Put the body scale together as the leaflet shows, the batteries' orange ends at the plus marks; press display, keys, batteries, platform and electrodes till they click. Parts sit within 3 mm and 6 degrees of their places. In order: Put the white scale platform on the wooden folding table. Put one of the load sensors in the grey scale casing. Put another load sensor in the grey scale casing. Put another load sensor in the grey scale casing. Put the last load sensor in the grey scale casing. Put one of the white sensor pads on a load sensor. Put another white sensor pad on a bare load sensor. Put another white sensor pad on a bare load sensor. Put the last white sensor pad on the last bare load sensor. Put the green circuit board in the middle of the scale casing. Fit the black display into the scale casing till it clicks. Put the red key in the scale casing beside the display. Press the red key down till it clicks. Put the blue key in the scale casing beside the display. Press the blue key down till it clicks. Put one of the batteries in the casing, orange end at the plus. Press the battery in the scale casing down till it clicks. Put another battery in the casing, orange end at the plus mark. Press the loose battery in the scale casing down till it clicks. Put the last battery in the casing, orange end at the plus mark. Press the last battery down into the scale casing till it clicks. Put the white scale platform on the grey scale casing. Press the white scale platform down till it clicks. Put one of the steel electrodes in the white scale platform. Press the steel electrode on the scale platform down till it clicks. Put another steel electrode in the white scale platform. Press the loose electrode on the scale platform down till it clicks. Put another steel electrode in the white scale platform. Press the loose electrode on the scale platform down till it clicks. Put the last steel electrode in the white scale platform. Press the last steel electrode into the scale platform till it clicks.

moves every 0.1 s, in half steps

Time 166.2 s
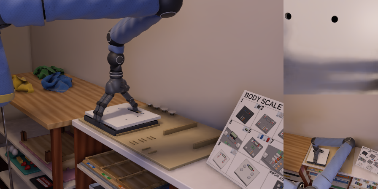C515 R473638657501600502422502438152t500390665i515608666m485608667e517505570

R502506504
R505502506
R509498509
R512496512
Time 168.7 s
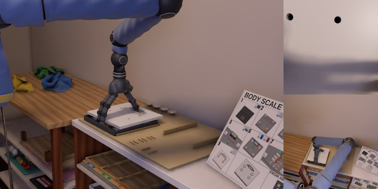C515 R476639660501600501422502438152t500403673i515605668m485605668e517506571

hold
R497490499e497492504
R495480498
R484472486501502497500
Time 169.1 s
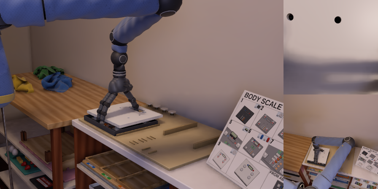C515 R476637659501600501422502438152t500403673i515605668m485605668e517504571

R475470472505502496500
R471476468505502496500
R475486472505502496500
R484494486
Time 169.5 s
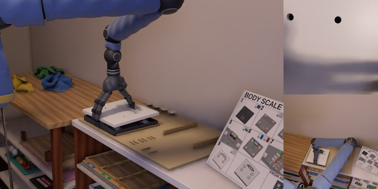C515 R471634653504600504421506439152t500403673i515605668m485605668e518502567

R494498496499500498500
hold
hold
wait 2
R496494500
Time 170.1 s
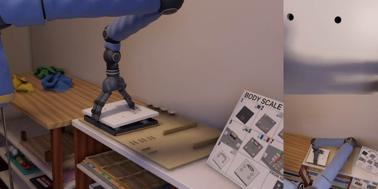C515 R471635653505600504421506439152t500403673i515605668m485605668e518502567

R496494500
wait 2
R498506501503500496500
R498518501505500496500t500534509m500478509
R498520501
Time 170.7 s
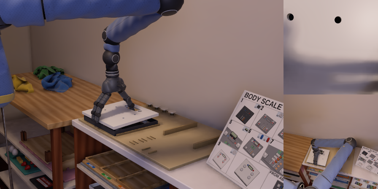C515 R471637653506600505421508439152t500403673i515605668m485605668e518504567

R502516504500502500500t500525508i500482508m500483507
Rt500508503i500494503m500494503
Rt500499500i500500499m500501500
Rt500497499i500502499m500502499
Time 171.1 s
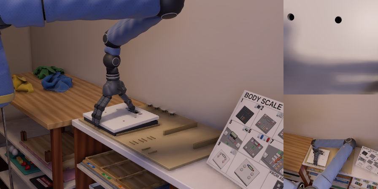C515 R472639653506600505421507440152t500403673i515606667m485606667e518506568

Rt500497498i500503498m500503498
Rt500496498i500503498
Rt500492494
Rt500492494i500499500m500499500
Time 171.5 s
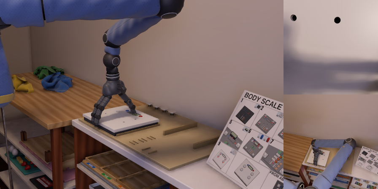C515 R472639653506600505420508440152t500398670i515609665m485609665e518506568

Rt500493495i500498501m500498501
Ri500499501
R497494499m500500501
R495474498497498504500e500480496
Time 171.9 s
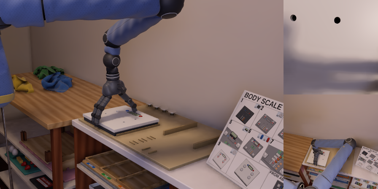C515 R472639653506600505420508440152t500391665i515608666m485608666e518506568

R495452498495498507500
R493446499493500508500
R495456498495500507500
R496474500495500504500
